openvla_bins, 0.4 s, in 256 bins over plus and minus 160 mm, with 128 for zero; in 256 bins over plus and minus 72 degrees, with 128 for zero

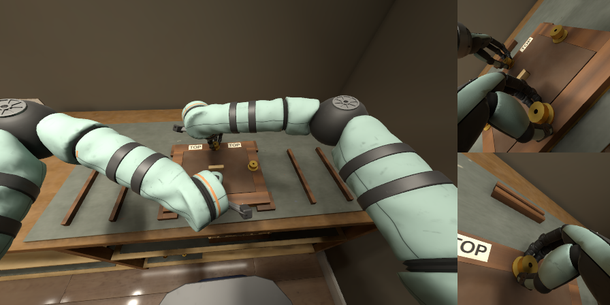R -51 -30 565, -3 67 74, 38 -68 63, 21, tips 12 22 104, 20 55 105, 5 55 105. L -33 120 436, -1 67 74, 0 74 -67, 34, tips 12 -16 104, 20 -62 105, 5 -62 106. Base. Camera 460, 2 -66 -75

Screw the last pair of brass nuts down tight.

127 128 128 127 167 172 19 128 128 128 128 128 128 128 128 128 128 128 128 129 113 112 107 128 128 128 128 128 128 128 128 128 128 128 128
